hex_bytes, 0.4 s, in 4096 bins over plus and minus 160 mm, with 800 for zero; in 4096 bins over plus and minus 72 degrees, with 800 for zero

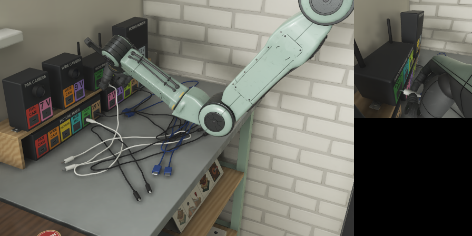R -220 585 1353, -46 85 26, 49 0 87, 0, tips 22 42 128, 25 66 131, 8 54 76, -14 52 67. Base. Camera 707, 1 46 89, 100 -2 0

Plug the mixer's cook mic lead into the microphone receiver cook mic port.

8038017FA7F2802811FFB8208DA77583473F7698008008148007F2813800800800
